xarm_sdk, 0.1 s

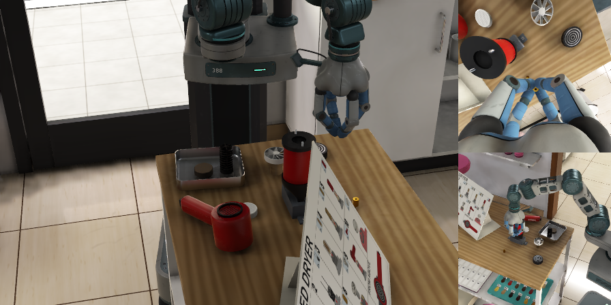R 587 246 161, 0 1 -100, -33 94 1, 6, tips 0 -9 157, 12 0 157, 0 15 157, -12 0 156. Base. Camera 1844 56 901, -84 -2 -53, -1 100 -3
arm.set_servo_cartesian([586.6, 246.3, 161.2, 179.7, 0.2, -160.7])
arm.set_gripper_position(29)
arm.move_thumb(0.0, -9.4, 157.1)
arm.move_index(12.3, 0.0, 157.2)
arm.move_middle(0.0, 15.1, 157.2)
arm.move_ring(-12.3, 0.0, 156.4)
base.move(0.0, 0.0, 0.0)

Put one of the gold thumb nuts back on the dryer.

arm.set_servo_cartesian([610.8, 218.0, 196.5, 179.8, 0.0, -133.7])
arm.set_gripper_position(0)
arm.move_thumb(0.0, 9.2, 145.3)
arm.move_index(-16.0, 0.0, 137.8)
arm.move_middle(0.0, -13.3, 138.8)
arm.move_ring(12.8, 0.0, 139.2)
